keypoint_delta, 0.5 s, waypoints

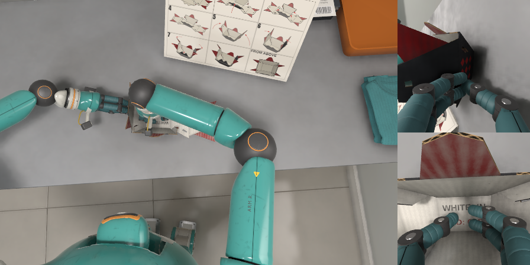R -128 935 250, 2 100 1, -100 2 4, 13, tips 0 -16 144, 12 14 145, -12 14 145. L -219 897 266, 84 54 -3, -54 84 2, 0, tips 0 5 145, 12 -4 146, -12 -3 146. Base. Camera 1772, 0 98 21, 100 0 0

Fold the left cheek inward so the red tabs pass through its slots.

R502511500497499498506499498t500501500i500501501m500500501 L469477501477529502498508501t500511501i500488501m500487501 B500500500
